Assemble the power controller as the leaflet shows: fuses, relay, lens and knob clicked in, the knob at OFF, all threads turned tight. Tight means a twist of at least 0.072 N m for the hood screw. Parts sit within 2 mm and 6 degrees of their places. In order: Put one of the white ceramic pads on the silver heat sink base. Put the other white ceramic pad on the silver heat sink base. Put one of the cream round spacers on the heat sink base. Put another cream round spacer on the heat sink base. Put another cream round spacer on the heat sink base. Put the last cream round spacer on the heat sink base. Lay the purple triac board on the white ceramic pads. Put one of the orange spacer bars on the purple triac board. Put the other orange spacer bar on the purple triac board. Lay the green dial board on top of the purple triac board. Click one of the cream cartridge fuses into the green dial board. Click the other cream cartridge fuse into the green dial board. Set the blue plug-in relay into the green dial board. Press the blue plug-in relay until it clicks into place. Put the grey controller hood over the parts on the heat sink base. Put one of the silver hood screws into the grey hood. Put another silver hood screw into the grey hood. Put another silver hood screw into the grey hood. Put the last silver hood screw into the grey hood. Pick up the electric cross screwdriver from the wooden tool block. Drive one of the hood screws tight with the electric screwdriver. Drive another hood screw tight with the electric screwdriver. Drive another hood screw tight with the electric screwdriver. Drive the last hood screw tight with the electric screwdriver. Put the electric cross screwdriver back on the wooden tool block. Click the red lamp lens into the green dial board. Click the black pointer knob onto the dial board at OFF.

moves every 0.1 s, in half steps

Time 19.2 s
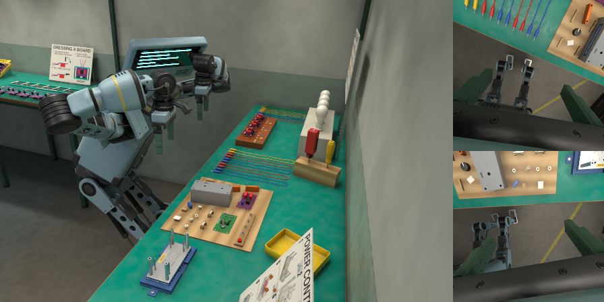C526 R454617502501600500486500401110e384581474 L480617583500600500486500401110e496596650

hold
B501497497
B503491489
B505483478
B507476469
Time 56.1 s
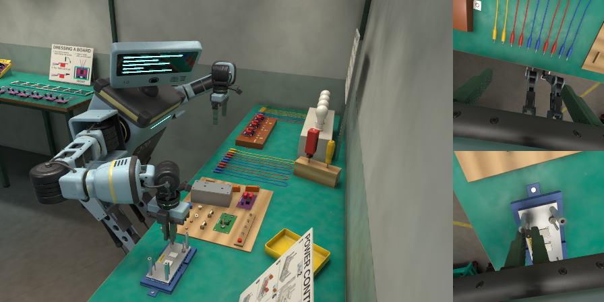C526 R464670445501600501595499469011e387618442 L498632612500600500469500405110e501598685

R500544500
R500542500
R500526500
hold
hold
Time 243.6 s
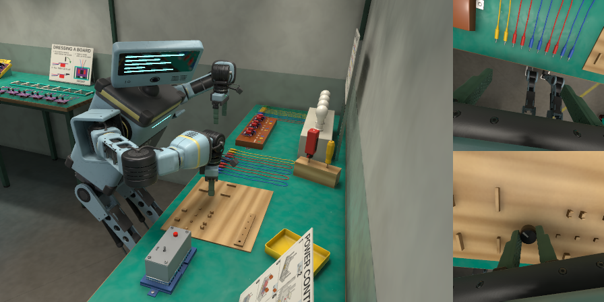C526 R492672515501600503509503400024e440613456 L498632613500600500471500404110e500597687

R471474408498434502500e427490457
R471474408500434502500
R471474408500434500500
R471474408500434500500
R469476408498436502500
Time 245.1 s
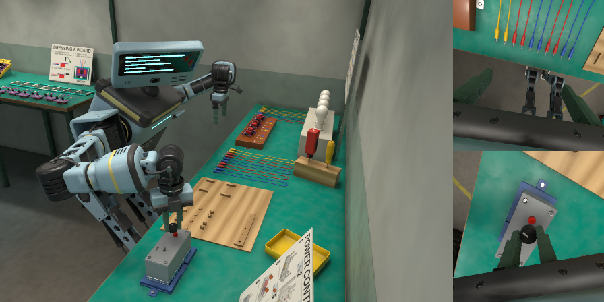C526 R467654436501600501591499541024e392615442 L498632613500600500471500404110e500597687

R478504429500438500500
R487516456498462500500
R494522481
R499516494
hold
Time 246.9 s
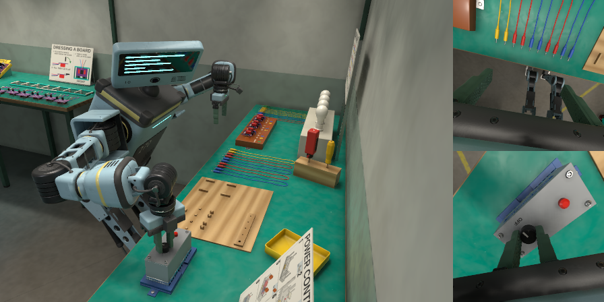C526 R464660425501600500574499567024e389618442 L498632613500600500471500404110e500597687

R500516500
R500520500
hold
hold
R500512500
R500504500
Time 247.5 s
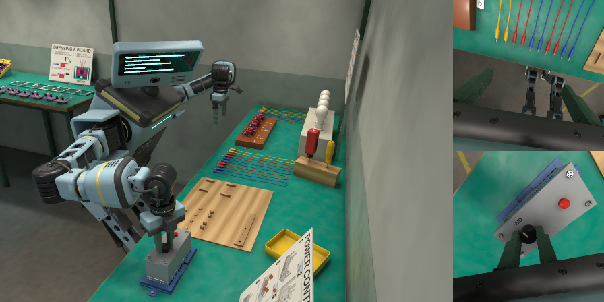C526 R464661425501600500574499567024e389618442 L498632614500600500471500404110e500597687

hold
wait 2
R500502500
R500500500500500500510
hold
hold
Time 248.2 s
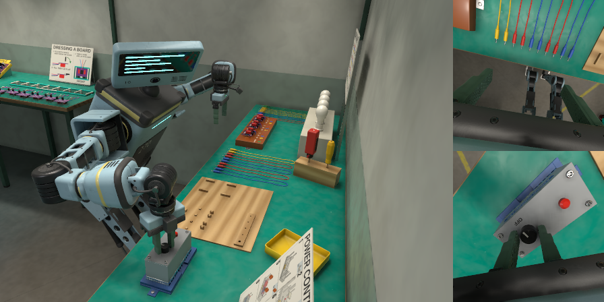C526 R463661425501600500574499567034e389618442 L498632613500600500471500404110e500597687

hold
R500496500
R500484500
R500470500e504486500 Le500500498
R500452502
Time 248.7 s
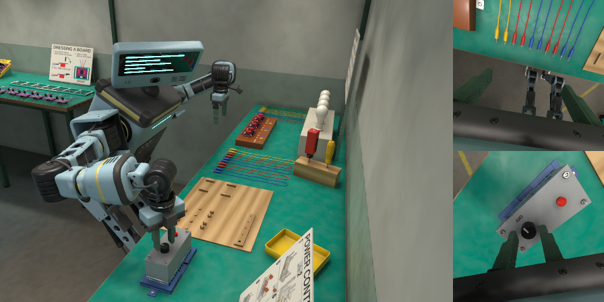C526 R464656425501600500574499567034e390616442 L498632613500600500471500404110e500597687

R503436506500500500510
R511436523
R521440543500500502511
R528450554
R530460556500500500500
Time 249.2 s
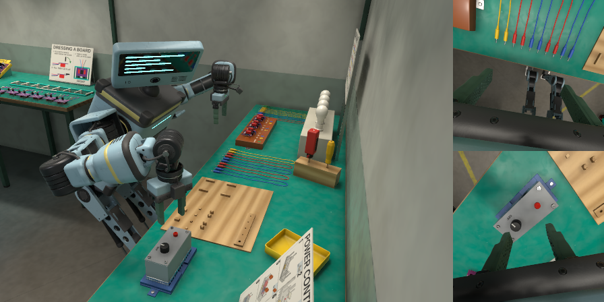C526 R469640435500600500574499567055e396612442 L498632613500600500471500404110e500597687

R523476547
R516486532
R508494515
hold
R500500500
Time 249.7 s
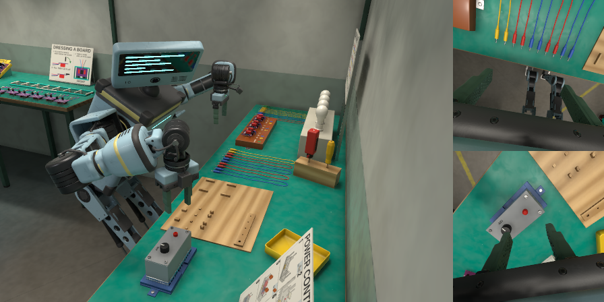C526 R472637441501600501574499567055e400610442 L498632613500600500471500404110e500597687

hold
hold
hold
hold
hold
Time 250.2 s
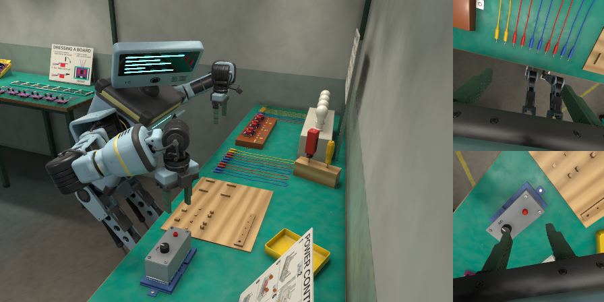C526 R472637441501600501574499567055e400610442 L498632613500600500471500404110e500597687

done
